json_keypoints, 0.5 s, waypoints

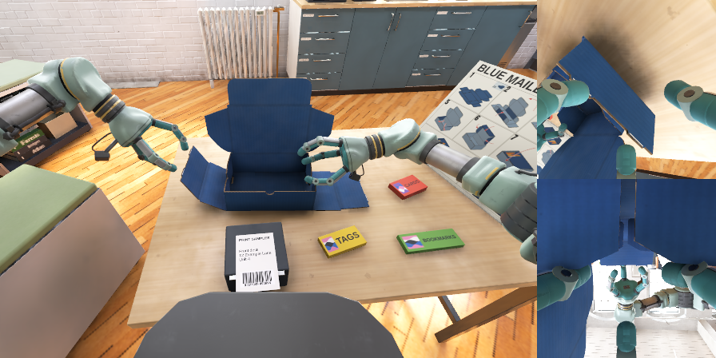R 575 -98 877, -2 95 -31, -86 14 48, 63, tips 0 -40 147, 34 20 147, -34 20 147. L 569 243 898, -3 -58 -81, 17 80 -58, 68, tips 0 42 147, 36 -21 146, -36 -21 146. Base. Head 0 44. Camera 105 1 1282, 71 0 -70, 0 -100 0
{"right": {"points": [577.7, -212.0, 914.3, 611.4, -104.1, 856.4, 539.5, -92.2, 896.6], "thumb": [0.0, -40.1, 146.9], "index": [33.8, 20.2, 146.9], "middle": [-34.1, 19.6, 146.7]}, "left": {"points": [572.1, 312.7, 995.6, 576.2, 278.0, 872.7, 561.7, 208.0, 923.2], "thumb": [0.0, 41.9, 146.6], "index": [35.9, -20.8, 146.4], "middle": [-36.1, -21.1, 146.4]}, "base": [0.0, 0.0, 0.000], "head": [0.001, 0.773]}

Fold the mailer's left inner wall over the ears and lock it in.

{"right": {"points": [576.2, -211.9, 898.9, 617.7, -105.2, 837.5, 531.1, -90.9, 884.7], "thumb": [0.0, -45.4, 147.6], "index": [56.9, 13.0, 145.6], "middle": [-34.4, 19.7, 146.8]}, "left": {"points": [575.6, 301.4, 952.5, 575.1, 261.1, 831.3, 575.5, 192.4, 885.9], "thumb": [0.0, 41.8, 146.5], "index": [36.3, -20.7, 146.2], "middle": [-36.2, -21.1, 146.3]}, "head": [-0.001, 0.772]}
